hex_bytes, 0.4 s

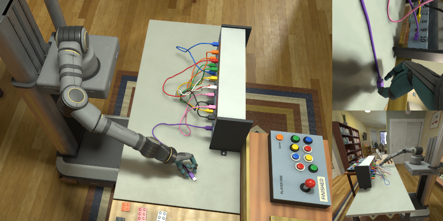R 102 1242 469, 39 72 -57, 83 0 56, 12, tips 13 22 104, 13 56 105, 6 36 62. Base. Camera 1262, 0 86 52, 100 0 0

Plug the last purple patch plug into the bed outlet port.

81B802825800800800DEC7FE81C8008017E4800800800800800800800
